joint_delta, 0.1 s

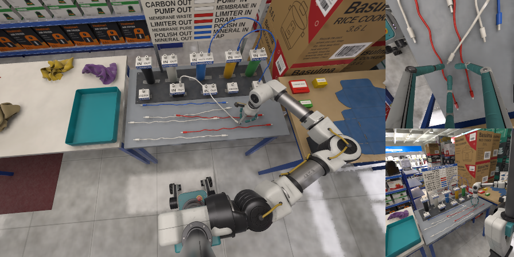R joints 115 73 -114 98 -87 82 -104, 511 -391 810, 0 0 -100, 62 -79 0, 31, tips 0 -22 199, 19 11 199, -19 11 200. Torso joints 239. Base. Camera 156 -20 1736, 36 -5 -93, -16 -99 -1

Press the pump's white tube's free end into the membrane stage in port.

R473462480485495448514492t500504499i494497499m506497498 B500500500
